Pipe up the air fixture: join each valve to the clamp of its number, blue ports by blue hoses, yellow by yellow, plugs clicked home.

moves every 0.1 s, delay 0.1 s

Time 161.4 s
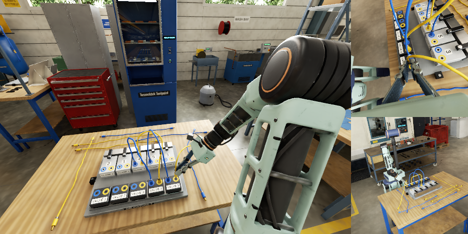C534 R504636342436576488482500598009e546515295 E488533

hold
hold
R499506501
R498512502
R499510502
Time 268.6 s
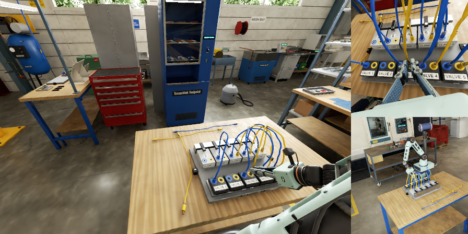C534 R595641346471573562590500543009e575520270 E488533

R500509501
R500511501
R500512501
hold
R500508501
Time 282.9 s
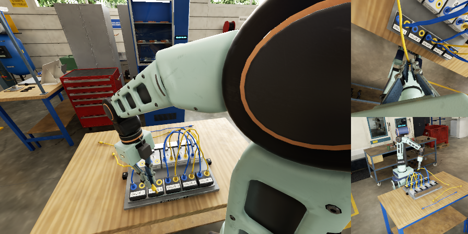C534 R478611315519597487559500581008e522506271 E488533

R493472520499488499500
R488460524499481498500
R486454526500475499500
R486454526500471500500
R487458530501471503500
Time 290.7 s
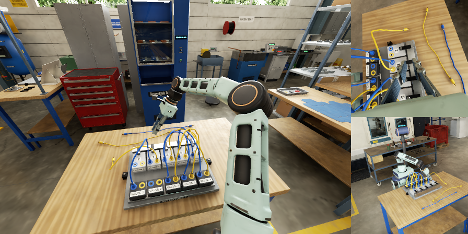C534 R472616396452587490480500598021e549541329 E488533

R496495507
hold
R500500500500500500500
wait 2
B500501500
B499503500
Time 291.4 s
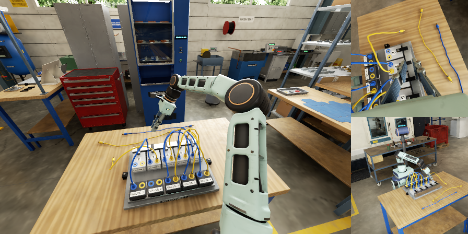C534 R471615397452587491482500598021e548541329 E488533

B499506500
B499509500
R500500500 B498511500
B497513500
B497515501
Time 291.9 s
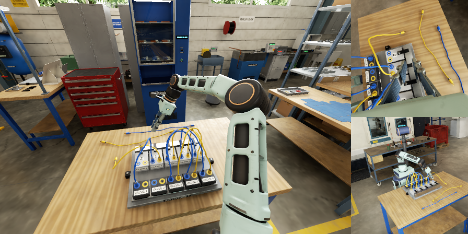C534 R471615397452587491482500598021e549541329 E488533

B497517501
B497520500
B496522500
B496524501
B495525501
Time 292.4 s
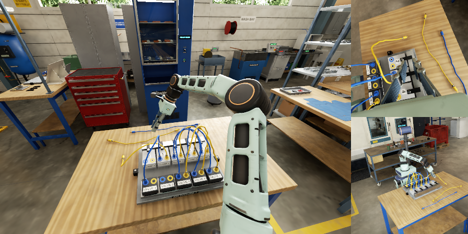C534 R471615397452587491482500598021e548541329 E488533

B495527500
B495529500
B494531501
B494532501
B494533501
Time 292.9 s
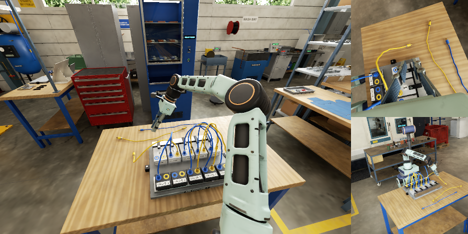C534 R471615397452587491482500598021e550541330 E488533

B494534501
B493536501
B493537500
B493538500
B493539501
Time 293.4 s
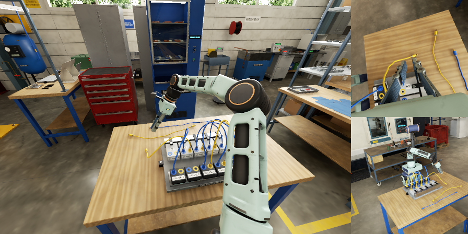C534 R471615397452587491482500598021e548541329 E488533

B493539501
B493540501
B493540501
B493540501
B493540501
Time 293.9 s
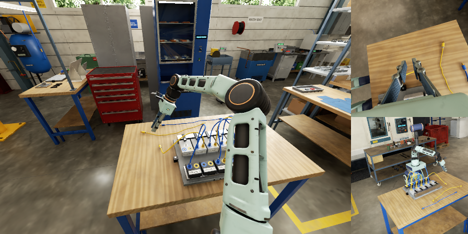C534 R471615397452587491482500598021e550541330 E488533

B492540501
B492539501
B493538501
B493538500
B493537500
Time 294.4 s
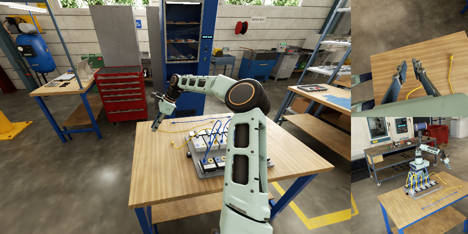C534 R471615397452587491482500598021e548541329 E488533

B493538501
B494536501
B494535501
B494534501
B494532501
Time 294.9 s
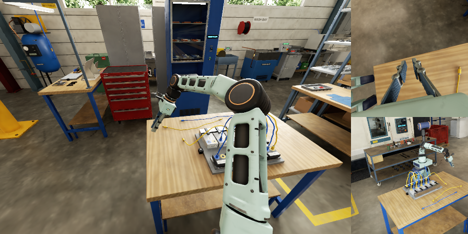C534 R471615397452587491482500598021e550541330 E488533

B494530500
B495529500
B495527501
B495526501
B496524500
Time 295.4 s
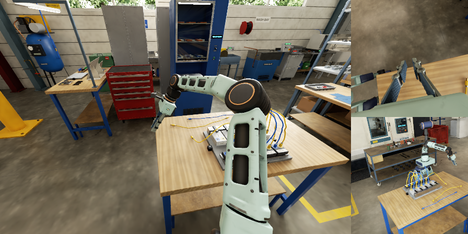C534 R471615397452587491482500598021e548541329 E488533

B496522500
B497519501
B497517501
B497515500
B497513500
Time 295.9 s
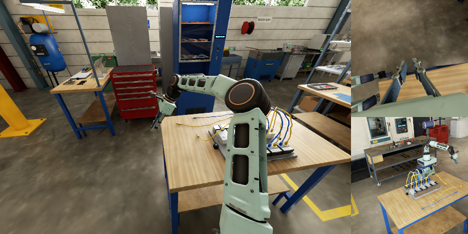C534 R471615397452587491482500598021e548541329 E488533

B498511500
B499508500
B499505500
B499503500
hold
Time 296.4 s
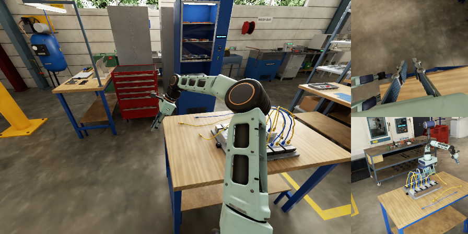C534 R471615397452587491482500598021e548541329 E488533

hold
hold
E496501
E478508
E452518
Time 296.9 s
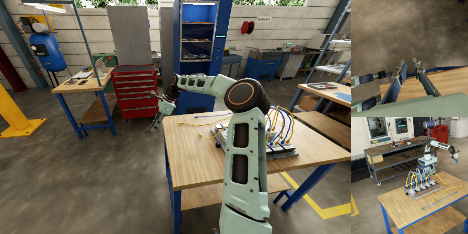C534 R469615397452587491481500598021e547541329 E488534

E433525
E435524
E456516
hold
hold
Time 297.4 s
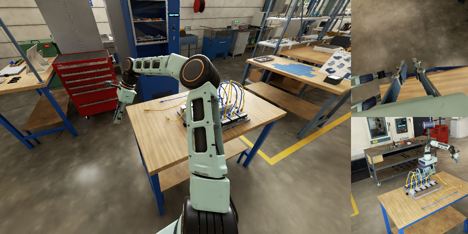C540 R421612382457587477453500588021e515538340 E471540

hold
hold
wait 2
R505497504500504499500
R510495508501509498500
R515495511502517497500
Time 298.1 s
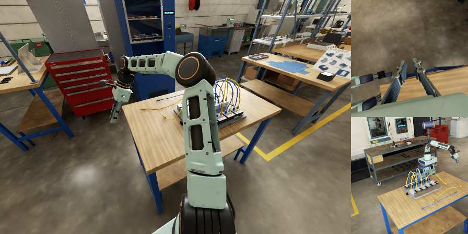C540 R421612382457588478454500589021e515538339 E471540

R516497511502524495500
R516498511501528494500
R515500511501530494500
R514501511500530494500
R513502510499530493523
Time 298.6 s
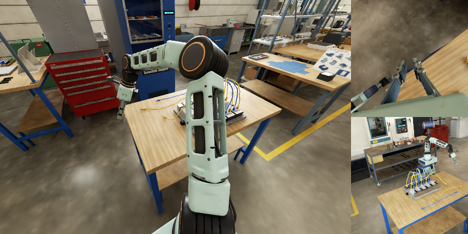C540 R430611388461592501503500600021e515524326 E471540

R513503510499530493500
R513504510498531494500
R513504511497530494500
R512504511497530494500
R512505511496531494500
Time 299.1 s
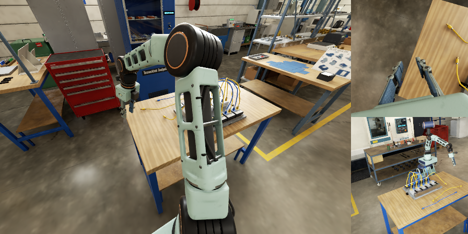C540 R436613393475596514552501585044e507520320 E471540

R513505511495531495500
R513506512495530496500
R513506512495530496500
R513506511494530497500
R514506511494530498500
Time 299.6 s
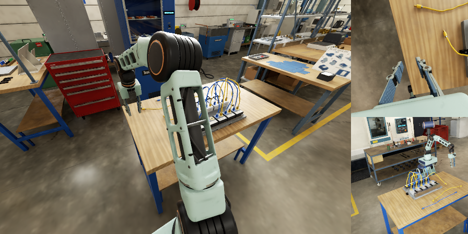C540 R444616400494599513593500538044e497524324 E471540

R515507512493530498500e494516516
R515507512493530499500
R515508512493530500500
R515507511493529501500
R515508512493529502500
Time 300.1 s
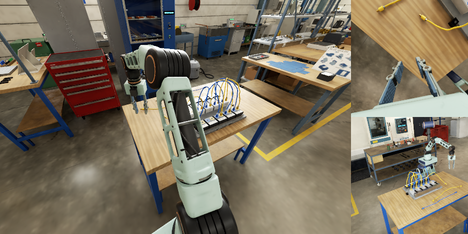C540 R452620406500600500598500481044e494534332 E471540

R516509512493530503500
R516509512494530504500
R517509512494530504500
R517510512494530505500
R517510513495529506500
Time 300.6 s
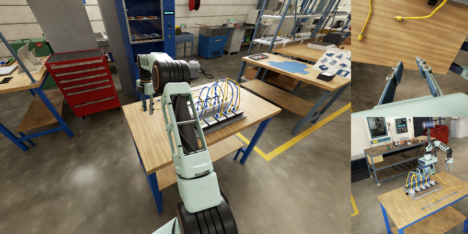C540 R460624412492599490576500435044e497540339 E471540

R517510512496529507500
R516509513497529507500
R516509512497529508500
R516509512498530508500
R517509512499530508500
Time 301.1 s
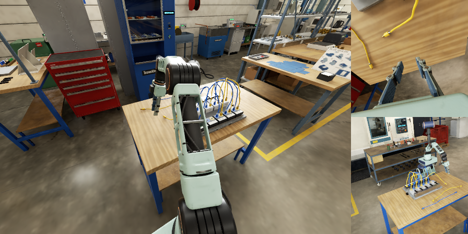C540 R470630420472596493525500403044e508541341 E471540

R516509512500529508500
R516510513501530508500
R515509513502530507500
R513510512502530507500e512488490
R512511512503530507500
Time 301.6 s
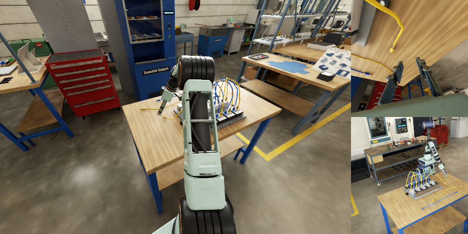C540 R478635427460590514468500405044e515535337 E471540

R512512512504529506500
R511513512505529505500
R509515512505527505500
R508517511505524504500
R506516507503517502500
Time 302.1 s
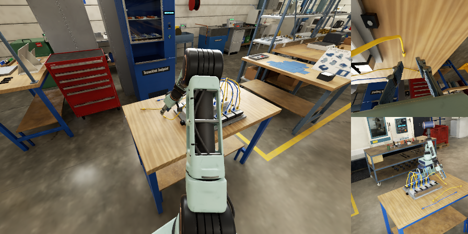C540 R484643433465584541424500435044e516532335 E471540

R503514503502509501500
R501509502
R501504501501501500500
hold
R500500500500500500500
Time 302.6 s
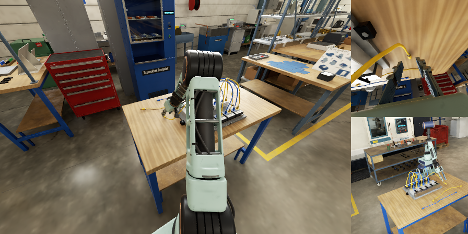C540 R485648435469582548416500446044e517533336 E471540

hold
R500500500
hold
hold
R499507501500500500492
R498514501500500500482
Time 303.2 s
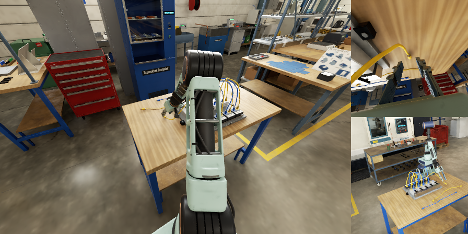C540 R485648435469582548416500446044e517533336 E471540

R498518502
R499517501
R500513501
R500509500
hold
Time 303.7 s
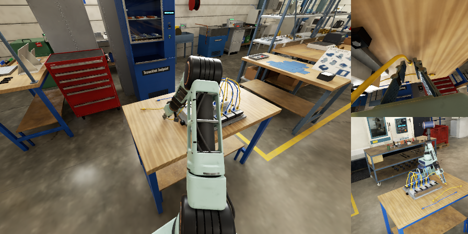C540 R485656435469582548416500446026e519539340 E471540

hold
hold
R500500500500499500485
R499500501
hold
hold
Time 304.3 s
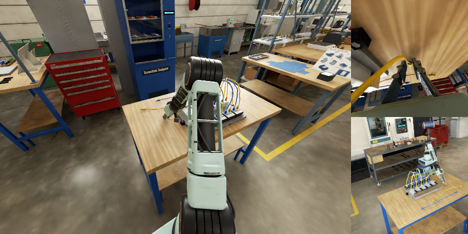C540 R485657436469582548416500445011e519539340 E471540

R499501501
R498502503
R497502504500500500489
hold
hold
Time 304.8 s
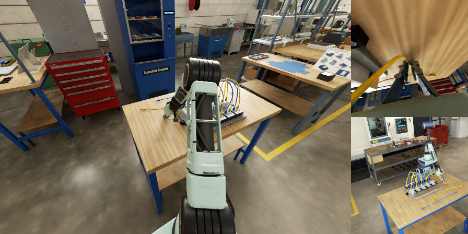C540 R484657437469582548416500445010e518540341 E471540

hold
hold
hold
R501491500500499500500
R502480498499496499500
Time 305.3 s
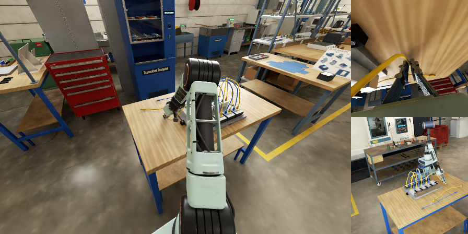C540 R484657437468582548417500445008e518540341 E471540

R506465494496489497500
R509456490493481495500
R512455487492475492500
R514460486493472491500
R515463486493471490500e505501501
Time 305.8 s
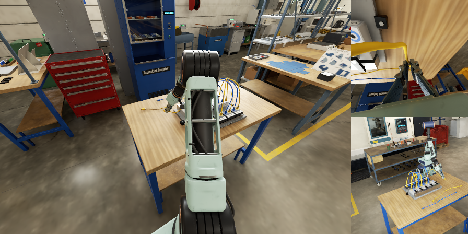C540 R489635431464590526442501419008e515532335 E471540

R515467486494472489500
R514470486495471489500
R513472485496471489500
R513473485497472488500
R513474485499472488500
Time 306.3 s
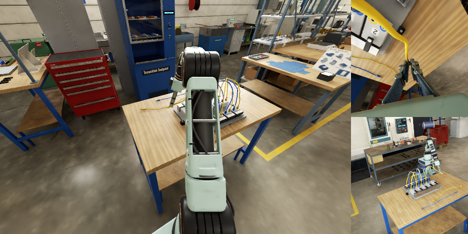C540 R496620424474597504487501401008e515533336 E471540

R513476485500471488500
R515477484501471489500
R516478483502472489500
R517479483504472489500
R518481483505472489500
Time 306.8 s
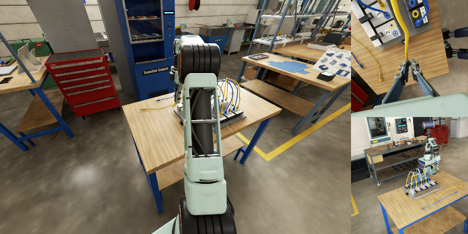C540 R504607415495600499539501408008e513528331 E471540

R521483482506471490500
R525485482507472491500
R531488483507473492500
R540494485507474493500
R548501488507475495500
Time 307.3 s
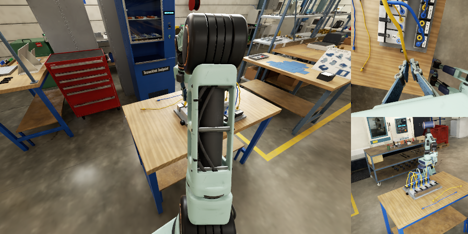C540 R521599405511598516584500445008e516512308 E471540

R550513493507477496500
R547524497506479497500
R538534501508478497500
R530541504510475497500
R521540510513475498500e529505503
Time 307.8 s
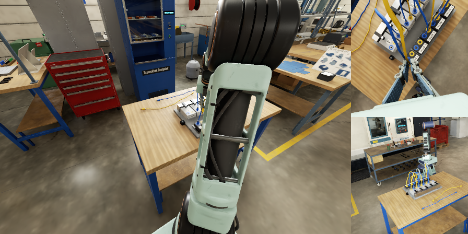C540 R542611403506594532598500481008e524510302 E471540

R516537514515476500500
R510526512514476501500
R504514507513476502500
R500510505511476503500
R499513506510477504500
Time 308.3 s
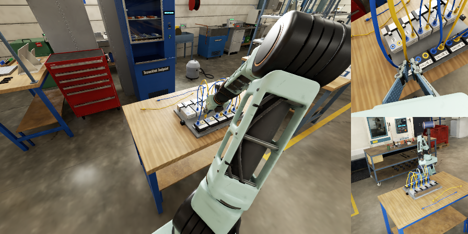C540 R548626408486584553597500526008e545515302 E471540

R498514507507484503500
R497513505504492502500
R497510503
hold
hold
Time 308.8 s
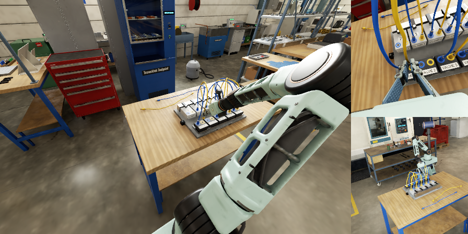C540 R547632411472578556589500545008e565526302 E471540

hold
hold
R499506499
R499511498
R499510499
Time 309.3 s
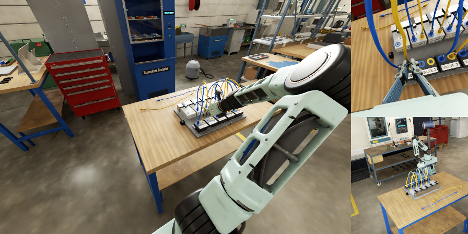C540 R547634411472578556589500545008e565526302 E471540

R500506500
R500504500
R500504500
R500504500
R500504500
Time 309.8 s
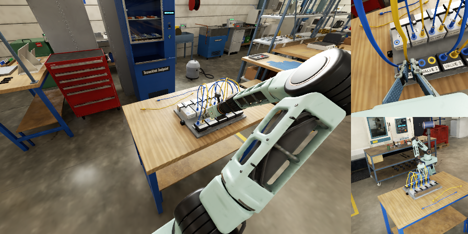C540 R547637410472578556589500545008e567528303 E471540

hold
hold
R500505500
R500508500
R500510500
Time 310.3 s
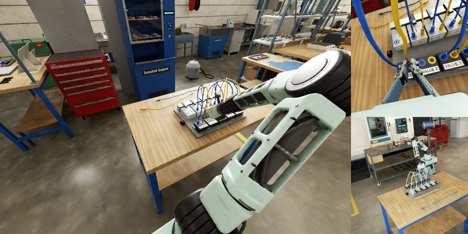C540 R547638411472578556589500545008e568528304 E471540

R500510500
R500511500
R500513500
hold
hold
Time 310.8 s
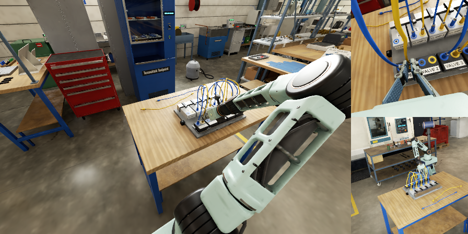C540 R547639411471577557589499545008e570530304 E471540

hold
R500505500
R500502500
R500500500
R500499500
R500498500
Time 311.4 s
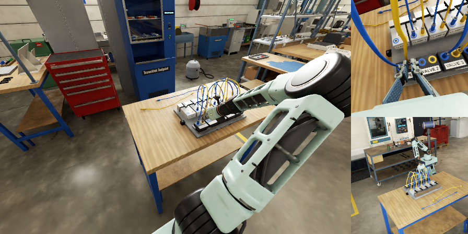C540 R547639410472578556589500545008e569529304 E471540

hold
hold
R500499500500500500512
R500500500
hold
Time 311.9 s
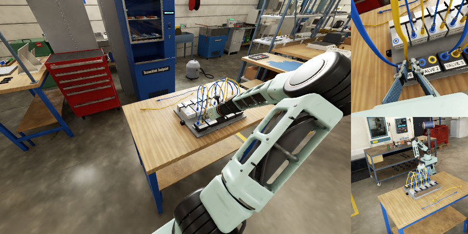C540 R546639411472578556589500545017e568529304 E471540

hold
hold
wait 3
R503494494
R506487488
R510477479e491482477
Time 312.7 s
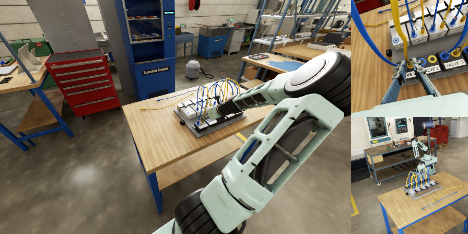C540 R548638409472578556589500545021e568527301 E471540

R510471474498501499500e480474474
R497475475490503496500e455468490
R482482481482505492500e435469508
R470487489478507490500e438479517
R466492493477510491500e453492523
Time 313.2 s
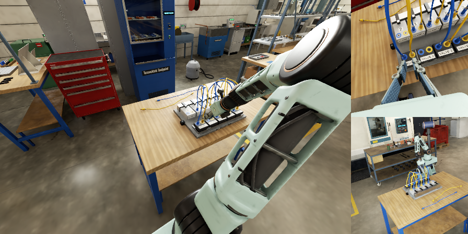C540 R547627398479586546591501541021e550515296 E471540

R462497499476514492500e463502531
R457499504477516492500e470511539
R452500511481519494500
R449501517485523497500
R449501522489526499500
